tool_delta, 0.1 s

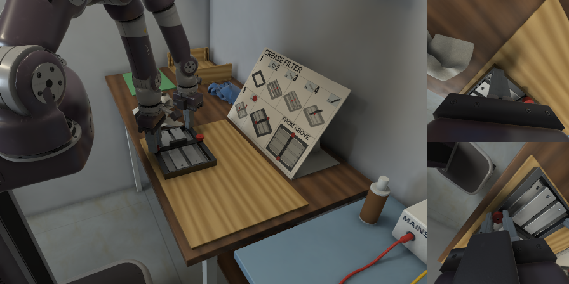R -181 556 797, 0 100 0, 26 0 97, 23. L -84 568 951, 1 100 0, 85 0 -53, 0. Base. Camera 613, 0 56 83, 100 0 0

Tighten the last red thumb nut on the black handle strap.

R500500500501500559490 L500500502500500500501 B500500500
